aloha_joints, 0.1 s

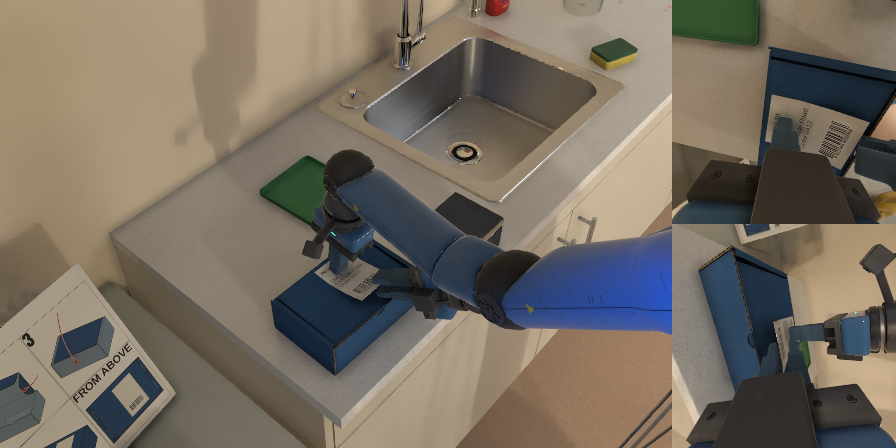R joints -41 -2 91 -55 -45 -19, 541 16 107, 91 2 -41, 41 -11 91, 15. L joints -22 37 55 -1 -84 -84, 637 -1 88, 13 -4 -99, -96 26 -14, 0. Torso joints 845. Base. Camera 189 737 1049, 37 -60 -71, -87 -49 -3
[-0.377, 0.653, 0.954, -0.016, -1.470, -1.458, 0.00, -0.718, -0.029, 1.594, -0.967, -0.789, -0.330, 0.16, 0.845, 0.000, 0.000, 0.000]

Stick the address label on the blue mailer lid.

[-0.375, 0.658, 0.923, -0.014, -1.447, -1.458, 0.00, -0.738, -0.106, 1.689, -0.969, -0.796, -0.329, 0.16, 0.845, 0.000, 0.000, 0.000]
